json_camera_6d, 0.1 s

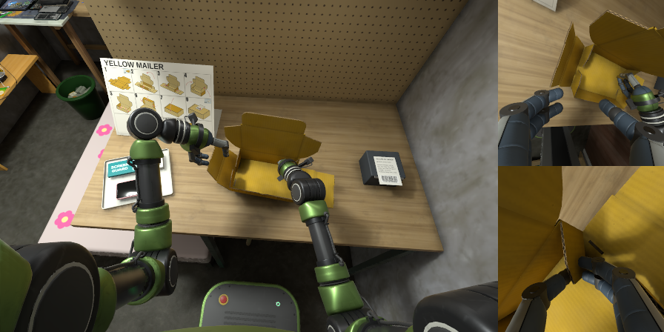R 141 25 915, 7 5 100, 57 82 -8, 0, tips 0 -9 146, 12 4 145, -12 8 146. L -105 -30 752, 34 37 86, 93 -24 -26, 50, tips 0 34 145, 12 -33 147, -12 -33 147. Base. Camera 829, 0 -52 -86
{"right": {"position": [0.141, 0.025, 0.915], "rotation": [0.820, -0.571, -0.032, 0.567, 0.819, -0.084], "gripper": 0.000, "thumb": [0.000, -0.009, 0.146], "index": [0.012, 0.004, 0.145], "middle": [-0.012, 0.008, 0.146]}, "left": {"position": [-0.105, -0.030, 0.752], "rotation": [-0.110, -0.895, 0.432, 0.935, -0.241, -0.261], "gripper": 0.050, "thumb": [0.000, 0.034, 0.145], "index": [0.012, -0.033, 0.147], "middle": [-0.012, -0.033, 0.147]}, "base": [0.000, 0.000, 0.000]}

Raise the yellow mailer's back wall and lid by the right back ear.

{"right": {"position": [0.140, 0.028, 0.921], "rotation": [0.821, -0.570, -0.021, 0.566, 0.820, -0.086], "gripper": 0.000, "thumb": [0.000, 0.019, 0.129], "index": [0.012, -0.017, 0.134], "middle": [-0.012, -0.005, 0.140]}, "left": {"position": [-0.168, -0.013, 0.778], "rotation": [-0.190, -0.851, 0.489, 0.848, -0.393, -0.356], "gripper": 0.051, "thumb": [0.000, 0.035, 0.146], "index": [0.012, -0.034, 0.147], "middle": [-0.012, -0.033, 0.146]}, "base": [0.000, 0.000, 0.000]}
